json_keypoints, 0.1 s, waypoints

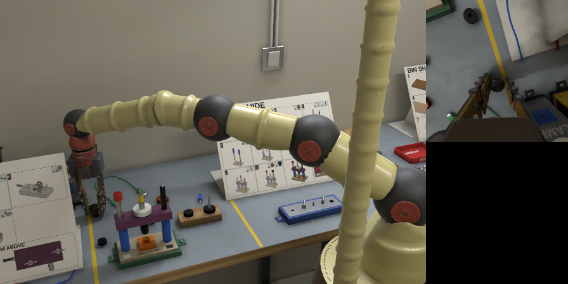R 623 598 29, 0 0 -100, 34 94 0, 31. Base. Camera -503 656 765, 83 -33 -44, -39 -92 -3
{"arm": {"points": [623.3, 597.6, 148.8, 614.2, 573.6, 28.9, 631.3, 621.6, 28.8]}, "base": [0.0, 0.0, 0.000]}

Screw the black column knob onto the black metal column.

{"arm": {"points": [623.3, 597.5, 163.8, 615.6, 577.5, 43.8, 629.9, 617.7, 43.8]}, "base": [0.0, -0.3, 0.000]}
